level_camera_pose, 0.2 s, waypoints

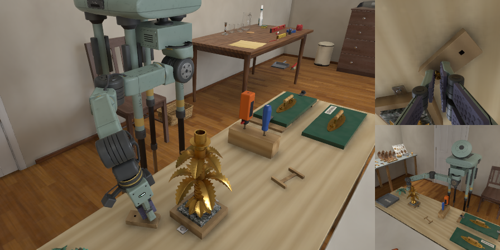R -111 569 533, 21 97 15, -57 -1 82, 7. Base. Camera 1367, 0 48 88, 100 1 0
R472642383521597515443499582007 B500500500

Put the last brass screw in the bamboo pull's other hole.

R472635384521597515443500582006
